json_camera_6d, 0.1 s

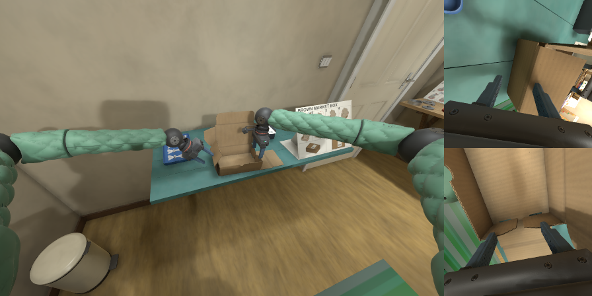R 197 17 824, -1 78 62, -21 -61 76, 80. L -79 52 782, 67 47 57, 71 -63 -32, 58. Base. Head 4 39. Camera 616, 0 -77 -63
{"right": {"position": [0.197, 0.017, 0.824], "rotation": [-0.977, 0.126, -0.171, -0.212, -0.611, 0.762], "gripper": 0.080}, "left": {"position": [-0.079, 0.052, 0.782], "rotation": [-0.215, -0.620, 0.755, 0.708, -0.631, -0.317], "gripper": 0.058}, "base": [0.000, 0.000, 0.000], "head": [0.076, 0.678]}

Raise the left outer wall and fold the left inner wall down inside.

{"right": {"position": [0.197, 0.027, 0.832], "rotation": [-0.978, 0.127, -0.168, -0.210, -0.605, 0.768], "gripper": 0.082}, "left": {"position": [-0.075, 0.048, 0.780], "rotation": [-0.215, -0.615, 0.759, 0.695, -0.642, -0.324], "gripper": 0.060}, "base": [0.000, 0.000, 0.000], "head": [0.076, 0.678]}
